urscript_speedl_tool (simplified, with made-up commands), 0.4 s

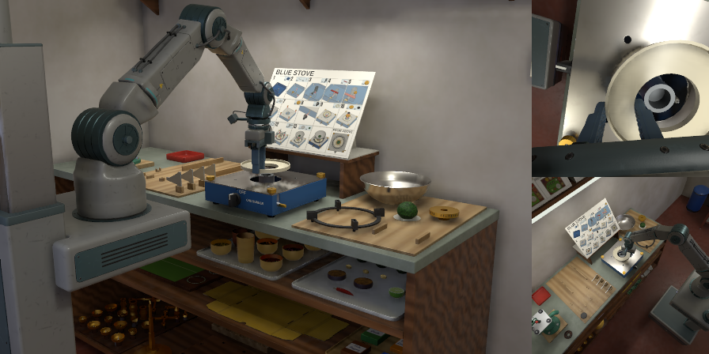R -24 385 1733, -1 100 1, 34 -1 94, 36. Base. Camera 508, 0 23 97, 100 0 0

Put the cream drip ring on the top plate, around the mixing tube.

speedl(in_tool([-0.005, -0.006, 0.055, 0.01, 0.00, 0.02]), a=5)
rq_move(195)
set_base([0.000, 0.000, 0.000])
